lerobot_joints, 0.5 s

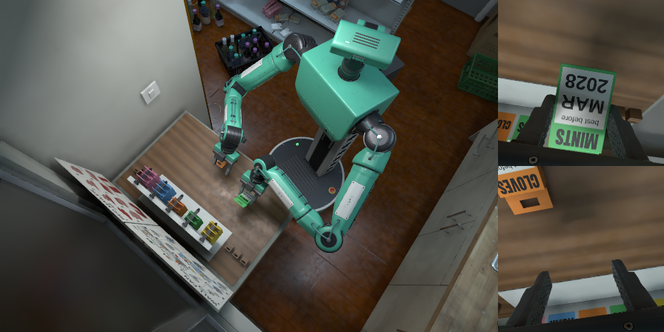R joints 36 24 -47 114 29 -95 36, 575 -82 128, 43 15 -89, -32 95 0, 67. L joints 63 30 -83 117 33 -101 99, 553 103 137, 52 18 -83, -32 95 0, 55. Torso joints 741. Base. Camera 745 407 1441, -20 -30 -93, -85 53 1
{"right_j1.pos": 36.4, "right_j2.pos": 23.8, "right_j3.pos": -47.0, "right_j4.pos": 113.9, "right_j5.pos": 29.5, "right_j6.pos": -95.3, "right_j7.pos": 36.4, "right_grip.pos": 61, "left_j1.pos": 63.1, "left_j2.pos": 30.0, "left_j3.pos": -83.1, "left_j4.pos": 117.3, "left_j5.pos": 32.9, "left_j6.pos": -101.3, "left_j7.pos": 99.0, "left_grip.pos": 50, "t1.pos": 741.3, "forward.pos": 0.0, "left.pos": 0.0, "turn_left.pos": 0.0}

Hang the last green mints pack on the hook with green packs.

{"right_j1.pos": 36.3, "right_j2.pos": 32.8, "right_j3.pos": -48.6, "right_j4.pos": 113.3, "right_j5.pos": 47.9, "right_j6.pos": -105.4, "right_j7.pos": 37.2, "right_grip.pos": 61, "left_j1.pos": 68.2, "left_j2.pos": 21.3, "left_j3.pos": -90.9, "left_j4.pos": 103.9, "left_j5.pos": 12.6, "left_j6.pos": -97.9, "left_j7.pos": 99.5, "left_grip.pos": 47, "t1.pos": 742.2, "forward.pos": 0.0, "left.pos": 0.0, "turn_left.pos": 0.0}
